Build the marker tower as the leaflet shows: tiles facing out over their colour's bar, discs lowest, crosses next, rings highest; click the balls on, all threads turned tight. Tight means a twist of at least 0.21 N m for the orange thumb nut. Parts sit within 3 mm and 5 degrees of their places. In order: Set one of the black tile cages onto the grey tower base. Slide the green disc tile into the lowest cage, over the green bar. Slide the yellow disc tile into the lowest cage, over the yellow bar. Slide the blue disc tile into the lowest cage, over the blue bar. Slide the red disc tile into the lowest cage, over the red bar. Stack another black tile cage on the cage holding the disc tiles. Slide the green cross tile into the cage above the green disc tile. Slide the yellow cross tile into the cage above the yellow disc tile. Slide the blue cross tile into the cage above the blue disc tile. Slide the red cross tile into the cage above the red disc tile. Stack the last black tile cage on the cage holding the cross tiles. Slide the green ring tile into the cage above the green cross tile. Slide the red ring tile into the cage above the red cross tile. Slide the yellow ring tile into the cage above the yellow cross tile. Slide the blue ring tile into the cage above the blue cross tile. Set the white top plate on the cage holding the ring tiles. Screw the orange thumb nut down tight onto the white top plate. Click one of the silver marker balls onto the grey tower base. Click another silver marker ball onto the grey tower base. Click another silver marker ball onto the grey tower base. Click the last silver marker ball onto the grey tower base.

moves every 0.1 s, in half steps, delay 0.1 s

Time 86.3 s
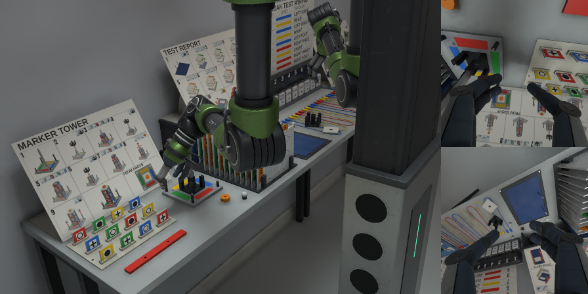C525 R581608629485595527414500450049t500466645i512533646m488533646e583586525 L448651530473592528437504423042t500530645i512471647m488471647e510587450

L369496434495486493500
L369502434495486493500
L367504438496486491500
L373512441494488490500
L378516448496488491500
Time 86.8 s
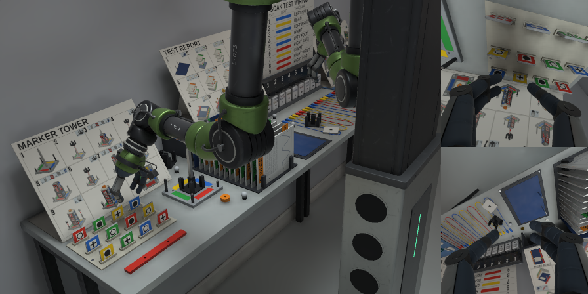C525 R581608629485595527414500450049t500466645i512533646m488533646e583586525 L419651516478595522445507417042t500530645i512471647m488471647e502586457

R501500498 L398520460495488493500
L417522471497488494500
L446520485498492496500
L468518496498494496500
L486510501
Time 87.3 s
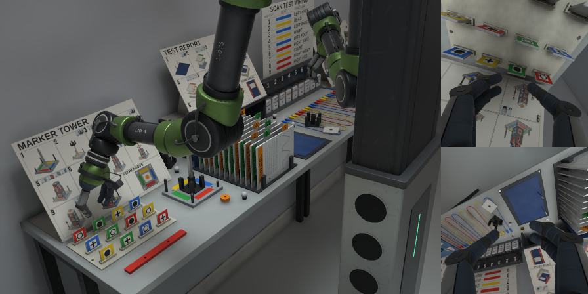C525 R581608629485595527414500450049t500466645i512533646m488533646e583586525 L402656511481596519451508413042t500530645i512471647m488471647e489583464

hold
hold
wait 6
L502500501
hold
hold
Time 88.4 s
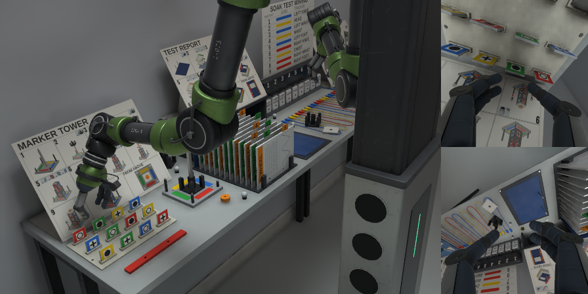C525 R581608629485595527414500450049t500466645i512533646m488533646e583586525 L402657511482597518452507413042t500530645i512471647m488471647e487582466

hold
L503506499502500501500
L503516499502500504500
L504530498
L501536498
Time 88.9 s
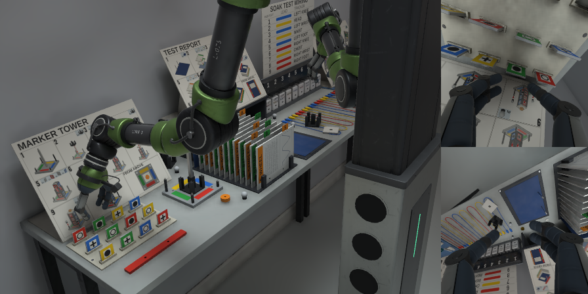C525 R581608629485595527414500450049t500466645i512533646m488533646e583586525 L402660511480596519452507413042t500530645i512471647m488471647e488582466

L501532498502500501500
L501524498
hold
Lt500496500i500505500m500505500
hold
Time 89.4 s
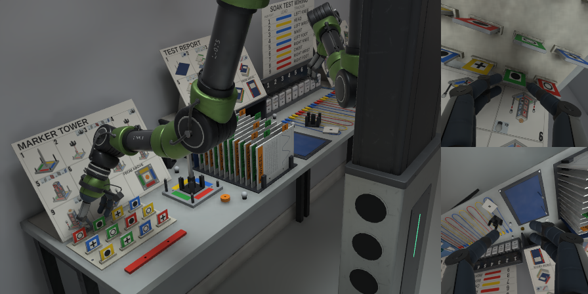C525 R581608629485595527414500450049t500466645i512533646m488533646e583586525 L402665511480596520452508413041t500530645i512472647m488472647e487582466

Lt500496500i500506500m500505500
Lt500500501i500501500m500501500
Lt500497499i500504499m500502499
Lt500493498i500506498m500504499
L501498498t500491497i500507497m500505498
L501486498i500508498
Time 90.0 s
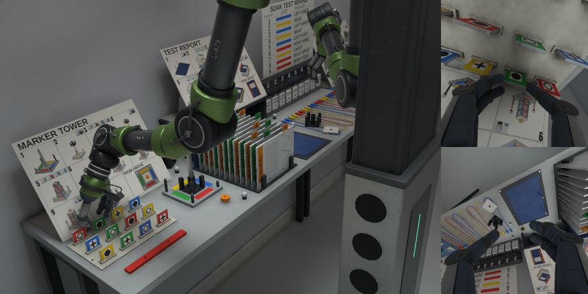C525 R581609629485595527414500450049t500466645i512533646m488533646e583586525 L402665511480596519452508413033t500526645i512474647m488478646e487582466

L501472498i500510498m500504499
L501452498500504500500t500494499
L504438498500512500500
L518430505500528500500
L537432516498542499500
